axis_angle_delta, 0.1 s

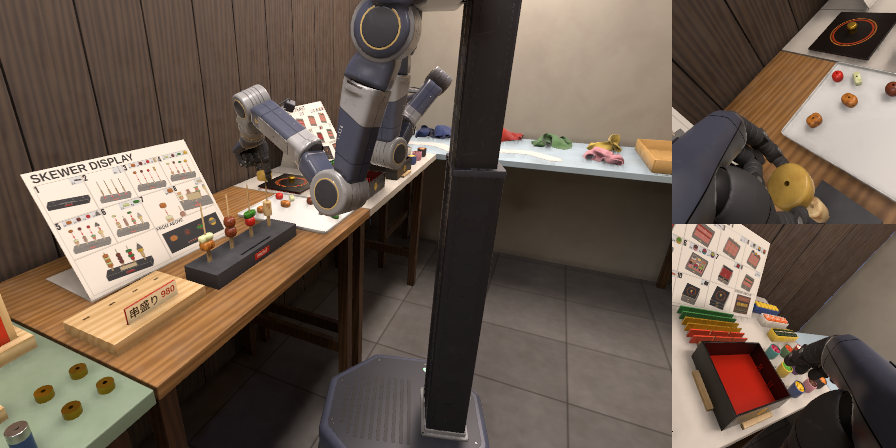R 41 -560 253, 15 -31 -94, 40 -85 34, 96, tips 15 -12 123, 21 106 124, 4 106 125, -13 107 122, -28 104 102. L 416 -62 193, -17 -16 -97, -68 74 0, 23, tips 15 -21 124, 15 -72 125, 6 -45 63, -10 -42 56, -22 -42 51. Base. Camera 40 967 497, 16 -91 -39, -99 -17 -1

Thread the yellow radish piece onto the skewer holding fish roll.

right position: 0.0 0.0 0.0; rotation: -0.72 -0.69 0.13 0.1; thumb: 0.0 0.0 0.0
left position: -0.1 0.0 -1.1; gripper: 0.8; thumb: 0.0 -1.1 -0.2; index: 0.1 1.1 -0.2; middle: 0.0 0.0 0.0; ring: 0.0 0.1 0.0; little: 0.1 0.1 0.1
base: 0.0 0.0 0.0
